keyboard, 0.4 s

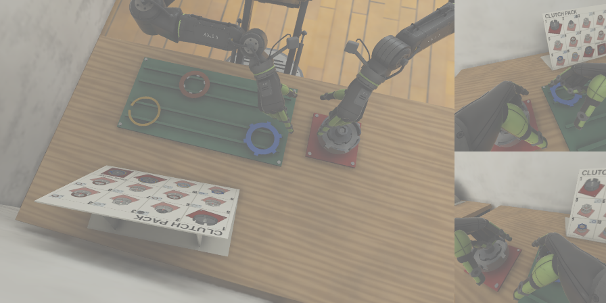R 159 784 366, 61 78 -12, -17 -2 -99, 69, tips 15 -10 124, 15 103 125, 6 44 74, -10 40 66, -21 39 60. L 243 780 353, -49 87 8, 18 1 98, 69, tips 15 10 124, 15 -104 124, 6 -44 74, -10 -40 66, -22 -39 60. Base. Camera 881, -3 95 30, 100 3 0

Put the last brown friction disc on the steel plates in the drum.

R> a82 r1 w36 i1 q2 j3 L> a87 r1 w38 q2 j1
